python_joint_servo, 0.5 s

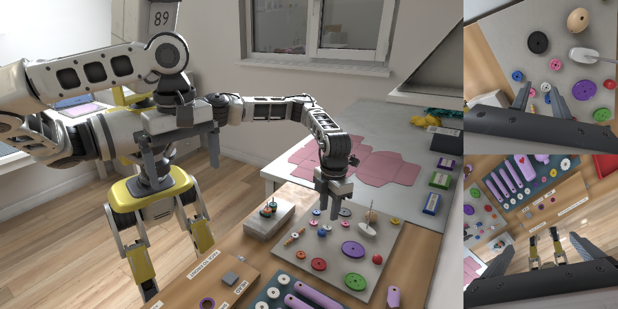R joints 129 17 -98 84 -53 98 -113, 402 -36 1107, 0 0 -100, 0 -100 0, 110. L joints 72 71 -74 103 -96 90 -72, 416 366 838, 0 0 -100, 97 -22 0, 38. Torso joints 327. Base. Camera 847 -198 1369, -77 45 -45, 53 85 -6
right.servo_j([2.255, 0.299, -1.704, 1.467, -0.929, 1.714, -1.971])
right.gripper.move(0.110)
left.servo_j([1.251, 1.244, -1.296, 1.801, -1.674, 1.567, -1.254])
left.gripper.move(0.038)
torso.move(0.327)
base.move(0.000, 0.000, 0.000)

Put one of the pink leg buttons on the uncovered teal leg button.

left.servo_j([1.233, 1.192, -1.303, 1.583, -1.698, 1.524, -1.533])
